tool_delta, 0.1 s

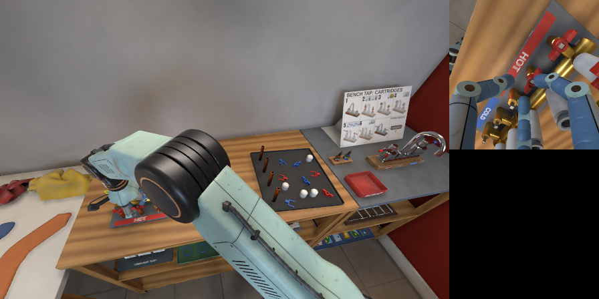R -331 607 306, -2 100 0, -24 0 97, 31, tips 0 -23 147, 20 12 147, -20 12 146. Base. Head -11 45. Camera 1561, 0 71 71, 100 0 0

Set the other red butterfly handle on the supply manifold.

R501481497500500500501t500500500i500500500m500500500 B500500500
